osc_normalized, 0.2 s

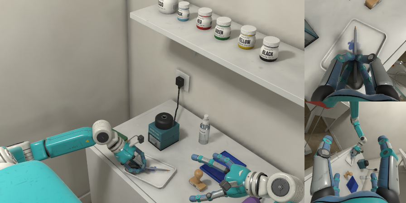R 449 -81 318, -24 90 -37, 92 33 20, 126, tips 0 -73 123, 72 0 123, 0 72 123, -72 0 123. L 532 286 22, 48 -43 -77, -8 -89 45, 5, tips 0 9 121, 9 0 122, 0 -9 123, -9 0 123. Camera -142 -542 1081, 54 61 -58, 76 -65 1

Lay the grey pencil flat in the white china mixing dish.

[0.000, 0.000, 0.000, 0.000, 0.000, 0.000, -1.00, 0.000, 0.000, 0.000, 0.000, 0.000, 0.000, 0.000, 0.000, 0.000, 0.000, 0.000, 0.000, -0.004, 0.005, -0.006, 0.000, 0.000, 0.000, 1.00, 0.000, 0.000, 0.000, 0.000, 0.000, 0.000, 0.000, 0.000, 0.000, 0.000, 0.000, 0.000]
